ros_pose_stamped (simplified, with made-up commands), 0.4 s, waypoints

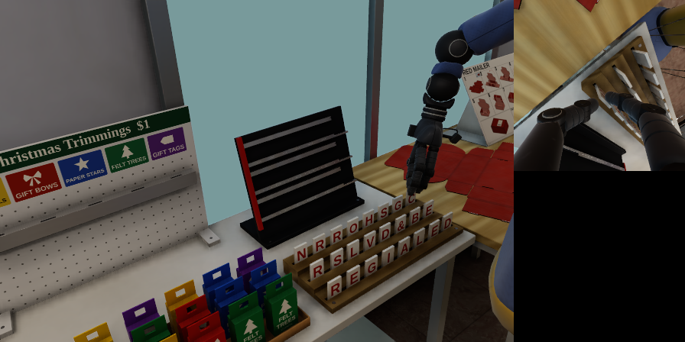R 548 -451 81, 5 33 -94, -63 74 23, 31, tips 0 -13 177, 15 19 178, -15 63 178. Camera 77 490 627, 69 -58 -43, -67 -74 -9
pose: {position: {x: 0.5481, y: -0.4508, z: 0.0815}, orientation: {x: -0.327, y: 0.930, z: 0.150, w: 0.081}}
gripper: {position: 0.0308}
thumb: {thumb_x: 0.0000, thumb_y: -0.0126, thumb_z: 0.1769}
index: {index_x: 0.0152, index_y: 0.0186, index_z: 0.1783}
middle: {middle_x: -0.0152, middle_y: 0.0630, middle_z: 0.1781}

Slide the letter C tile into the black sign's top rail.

pose: {position: {x: 0.5440, y: -0.4510, z: 0.0702}, orientation: {x: -0.325, y: 0.930, z: 0.154, w: 0.081}}
gripper: {position: 0.0303}
thumb: {thumb_x: 0.0000, thumb_y: -0.0123, thumb_z: 0.1768}
index: {index_x: 0.0152, index_y: 0.0195, index_z: 0.1788}
middle: {middle_x: -0.0152, middle_y: 0.0626, middle_z: 0.1781}
